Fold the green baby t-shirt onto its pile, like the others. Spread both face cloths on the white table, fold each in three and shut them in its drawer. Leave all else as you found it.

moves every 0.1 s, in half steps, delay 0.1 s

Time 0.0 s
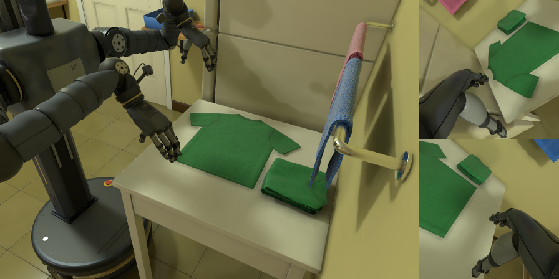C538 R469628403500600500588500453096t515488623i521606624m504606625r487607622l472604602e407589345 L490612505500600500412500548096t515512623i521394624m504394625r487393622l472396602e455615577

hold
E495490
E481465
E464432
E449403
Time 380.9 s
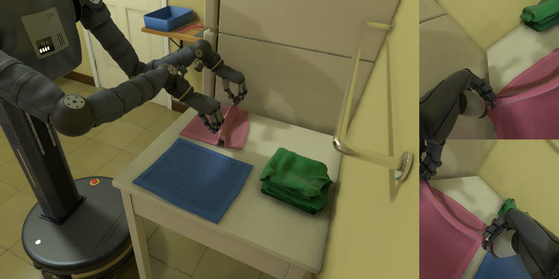C538 R508640445520598496596480481006t515537624i521557625m504558625r487558621l473559609e427593386 L530640490519598494407520531000t516458623i521443625m504444625r487449621l472446610e432633528

R523512487503502512500t500495500i500505500m500505500r500505500l499506500 L521514487505502512500
R519510489503502512500t500493500i500507500m500507500r500507500l500507500 L517514489505502512500
R518508491503502512500m500504500 L517516489503502512500
R518510493503502510500t500494500i500506500m500505500r500505500l500506500 L517520489503502510500
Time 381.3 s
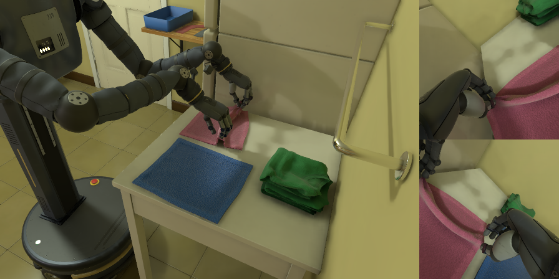C538 R512643443510599497597490479019t515530624i521564625m504564625r487565621l473566609e428592389 L534644488509599497406510533000t516458623i521443625m504444625r487449621l472446610e439629525

R518514493503500510500t500495500m500504500r500504500 L517524489504502508500
R516514495502500508500t500495500i500505500m500505500r500505500l500505500 L516524491504502508500
R514512495502500508500t500495500i500504500m500505500r500504500l500504500 L514522493502502508500
R508512496502500508500t500495500i500505500m500505500r500505500l500505500 L510516495502500508500
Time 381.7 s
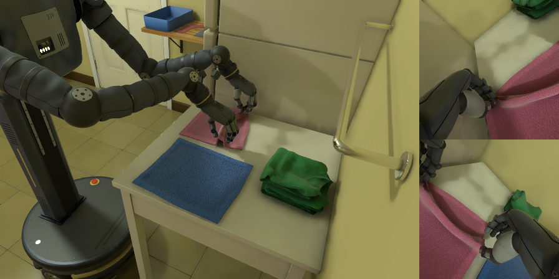C538 R515646441503600499598497479030t515524624i521569625m504570625r487570621l473572609e429591393 L538649486503600499406503535000t516458623i521443625m504444625r487449621l472446610e443627522

R506508498500500506500t500496500i500504500m500504500r500504500l500504500 L506510496502500506500
R502508498t500497500 L502504498t500495498i499505498m500502499r500497500l500498500
R500506500t500497500i500503500m500502500r500502500l500502500 Lt500505500i499498499m500496500r500491500l499492500
Ri500502500l500502500 Lt499510501i500495500m500494500r501492500l500491500
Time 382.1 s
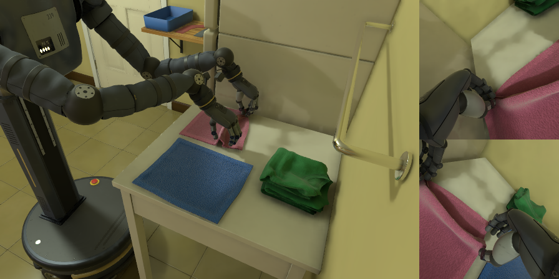C538 R516648441500600500598500479039t515520624i521574625m504574625r487574622l473576609e429592394 L538650485500600500406500535000t516459623i521443625m504444625r487446621l472444610e445626521

R500504500t500498500i500502500m500502500r500502500l500503500 L500502500t499511502i500494501m500493501r500491500l501492500
R500504500l500502500 Lt499514502i500492501m500492501r500491500l500493500
R500504500t500498500i500502500m500502500r501503500l500502500 Lt500513501l501493500
R500504500 Lt500514500i500493500m500494500r500492500l500492500
